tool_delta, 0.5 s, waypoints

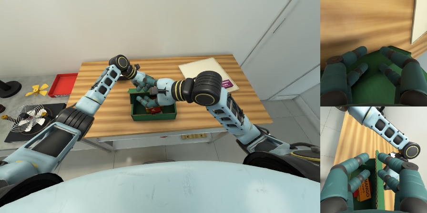R -61 346 249, -81 51 30, -4 -56 83, 14, tips 18 -15 131, 19 15 131, -19 15 131, -19 -15 131. L -57 543 433, 59 81 2, 81 -59 0, 22, tips 19 19 131, 19 -19 131, -19 -19 131, -19 18 131. Base. Head -5 60. Camera 616, 0 87 49, 100 0 0

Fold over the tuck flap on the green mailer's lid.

R501505501504500505486t500511500i500490500m500490500r500510500 L500500500500500500499t500499500i500500500m500500499r500500500 B500500500
